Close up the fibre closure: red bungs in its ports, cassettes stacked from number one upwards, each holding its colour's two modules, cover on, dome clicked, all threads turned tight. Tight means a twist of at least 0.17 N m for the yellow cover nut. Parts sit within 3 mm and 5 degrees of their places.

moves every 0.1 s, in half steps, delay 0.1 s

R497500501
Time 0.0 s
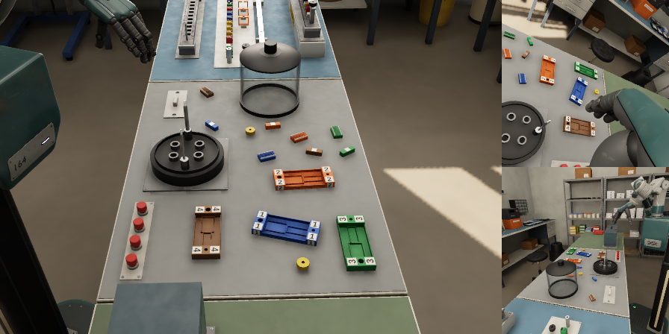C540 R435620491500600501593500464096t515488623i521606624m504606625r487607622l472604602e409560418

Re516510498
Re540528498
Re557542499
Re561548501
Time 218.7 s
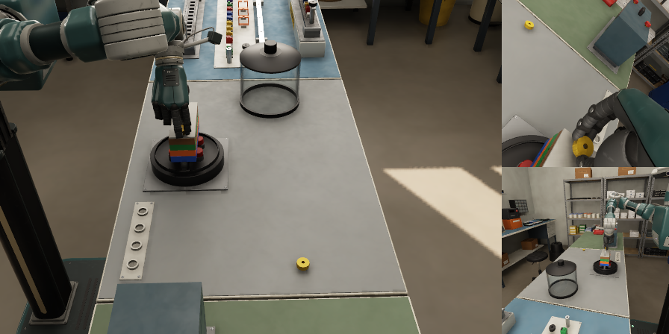C540 R461667486502600500499500400013t506532623i524556625m507564626r490541561l479540555e452585439

R490500498499614502500t518520494m499486494r500500497l500500498
R489500500501614503500t520520494m499485494l500501498e496520474
R486500502502614501500t511521493i499500500m498484493r500501497l500501498e490514465
R483498508502614501500t497514495i499500500m498488496l500501498e484516453
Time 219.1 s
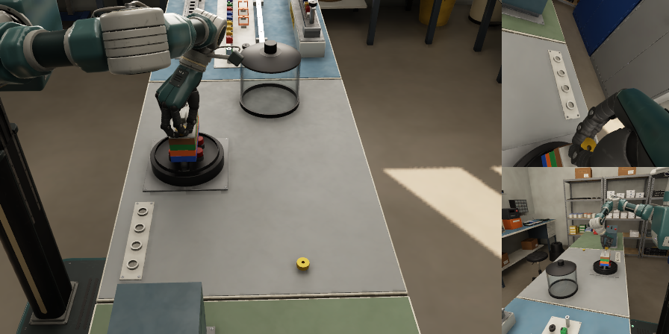C540 R461667483501600499427500432001t523541622i523552623m508563625r490541558l479540553e452589436

R492498514502614501500t493510496i499496498e478514446
R499500513503614499500m500492497r500501499l500501499
R501500512503614499500i499494498
R501500512503614499500m499490496r499501499
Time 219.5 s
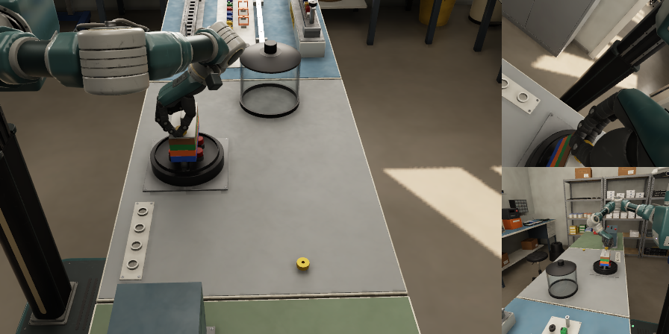C540 R459667483500600499400500506000t525547620i523555624m507561625r490542556l478542551e447591425

R501500512501614498500r499501499
R504500511501614498500i499493497m499490496e431496423
R507498510502614496500
R509498509502616496500e421504427
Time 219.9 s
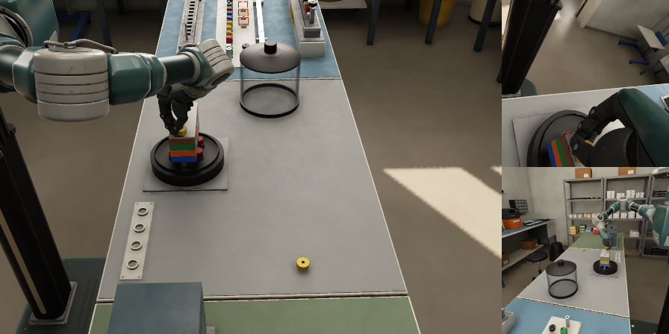C540 R458667485499600498436501577000t525547620i523554624m506561625r490543556l478542551e436592410

R511498505502614496500e421498436
R512498503503596497500e435498454
R512498503502572496500e455500469
R513498501502544496500e473506481
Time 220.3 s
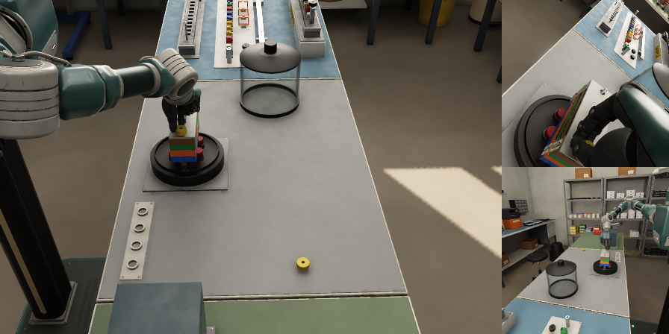C540 R457667486498600500503500600000t523546620i523554624m507561625r490543556l478542551e422591398

Rt494508497e485504489
Ri499492497
R512498497499502497500
hold
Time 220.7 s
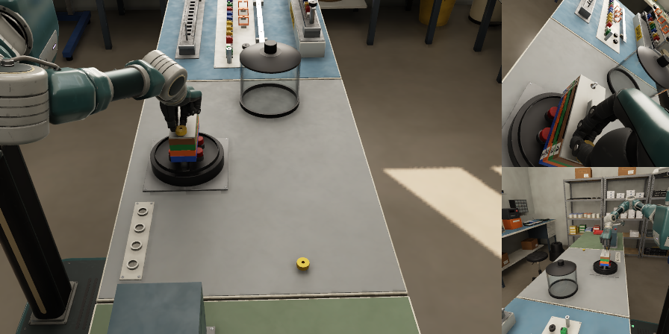C540 R457667486499600500516500599000t524546620i523555625m507561625r490543556l478542551e419591396

Rm499489496
R512496497t493503499i499495498m499492497r500500501l500499501
Rt492490503i500504500m499500499r500498506l501499504e497510497
R512494499t491480503i501512500m500506499r500498505l501498507
Rt491478503i501513500m500508499r500498508l501499504e496516494
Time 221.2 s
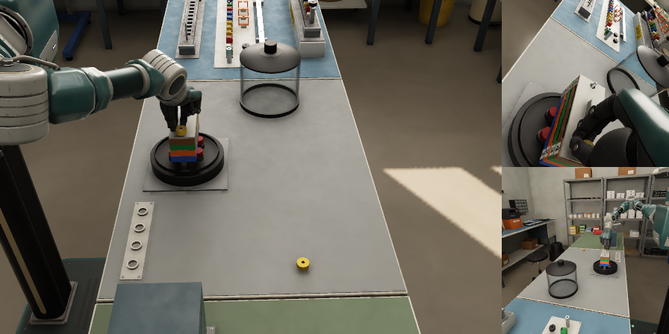C540 R458667486499600500516500599002t524544621i524558625m506563626r490541559l478541553e419592395

R510490498499482497500t488477503i500509501m500508500
R508486497499460497500t488483501r500500504l500500502
R499486502500430500500t497495500m500501500
R496490505500404500500t501502500m500499500
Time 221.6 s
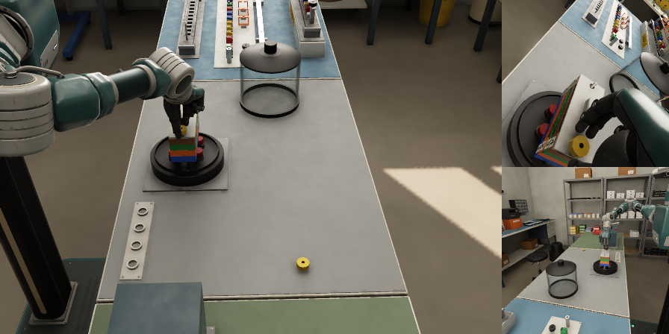C540 R460665485500600500503500600034t513521624i524569626m506571625r490540565l479540557e420595395

R496494505500390500500t503505500l500500501
R499496502500388500500
R497498501500390500500e572500569
R497500501500390500500l501499501
